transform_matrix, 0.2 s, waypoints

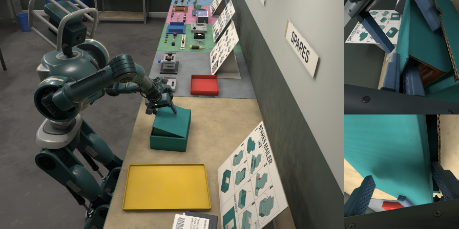R 438 67 105, 35 35 -87, -94 13 -32, 86. L 447 124 107, 33 -93 -14, -30 3 -95, 7. Base. Camera 576 -1247 944, -7 84 -54, 100 8 0
right matrix: -0.002 -0.938 0.346 0.438 -0.928 0.131 0.350 0.067 -0.373 -0.320 -0.871 0.105; gripper: 0.086
left matrix: -0.894 -0.301 0.332 0.447 -0.358 0.034 -0.933 0.124 0.270 -0.953 -0.138 0.107; gripper: 0.007
base: 0.000 0.000 0.000

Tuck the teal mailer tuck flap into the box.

right matrix: -0.002 -0.937 0.349 0.440 -0.927 0.133 0.350 0.067 -0.374 -0.323 -0.869 0.106; gripper: 0.085
left matrix: -0.894 -0.308 0.324 0.444 -0.351 0.033 -0.936 0.124 0.278 -0.951 -0.138 0.103; gripper: 0.000
